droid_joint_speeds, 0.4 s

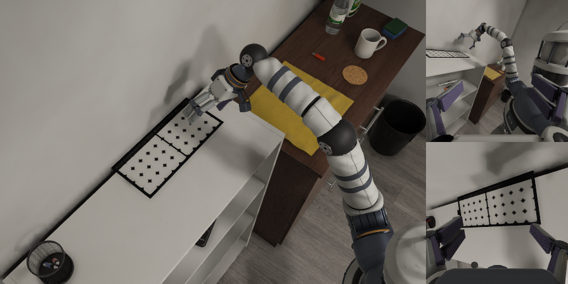R joints 169 17 -51 56 33 -79 5, 427 -520 112, 51 4 -86, -72 -53 -45, 120. L joints 144 55 67 92 16 -76 124, 323 101 168, -33 -94 -7, -88 28 37, 120. Torso joints 424. Camera 525 160 1051, -10 -53 -84, -99 12 4

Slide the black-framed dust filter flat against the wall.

done
